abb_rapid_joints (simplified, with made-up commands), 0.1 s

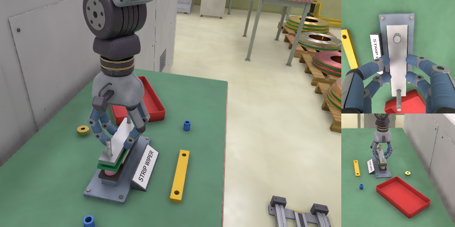R joints 29 27 113 1 39 -29, 745 -239 83, 1 0 -100, 100 0 1, 27, tips 19 -21 146, 18 22 146, -18 22 146, -18 -21 146. Torso joints 340. Base. Camera 578 184 433, 12 -83 -54, -98 -19 6
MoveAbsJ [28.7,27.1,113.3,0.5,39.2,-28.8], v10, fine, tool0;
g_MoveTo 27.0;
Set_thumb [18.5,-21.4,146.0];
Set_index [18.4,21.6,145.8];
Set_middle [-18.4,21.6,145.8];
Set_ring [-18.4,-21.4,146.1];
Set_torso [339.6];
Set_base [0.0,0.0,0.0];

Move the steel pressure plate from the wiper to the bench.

MoveAbsJ [28.7,26.1,113.0,0.5,40.4,-28.8], v40, fine, tool0;
g_MoveTo 12.1;
Set_thumb [18.5,-8.4,142.0];
Set_index [18.4,2.6,139.8];
Set_middle [-18.4,3.6,139.8];
Set_ring [-18.4,-2.4,139.1];
